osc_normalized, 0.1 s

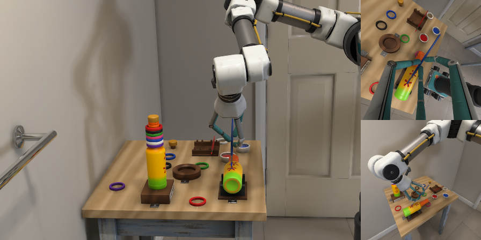R 445 37 136, 3 -59 -81, -100 -5 0, 15, tips 0 -6 199, 16 9 199, -15 8 200. Camera 337 1419 636, 17 -94 -30, -98 -17 -5

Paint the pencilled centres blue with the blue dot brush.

[-0.012, -0.081, 0.006, 0.000, 0.000, 0.000, 1.00, 0.000, 0.000, 0.000, 0.000, 0.000, 0.000, 0.000, 0.000, 0.000]
